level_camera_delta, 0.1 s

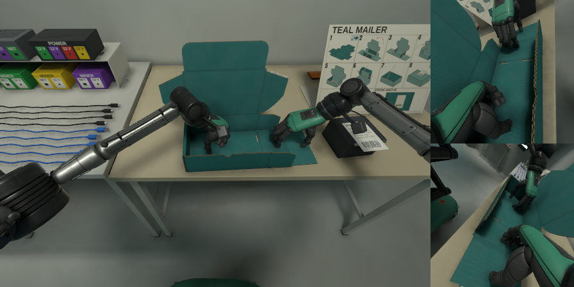R 249 482 403, 0 100 1, -100 0 4, 67, tips 15 6 124, 20 87 126, 4 87 125, -12 88 122, -27 90 109. L 0 479 389, -10 99 -9, -72 -14 -68, 35, tips 15 -22 124, 21 -72 125, 4 -72 125, -13 -73 121, -28 -74 109. Base. Head 0 42. Camera 1279, 0 77 64, 100 0 0

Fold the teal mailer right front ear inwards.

R491504476499501499499t501501500i501501500m500500500r500500500l500500500 L489507479499501501501t500500500i500499500m500501500r500500500l500500500 B500500500 E501500
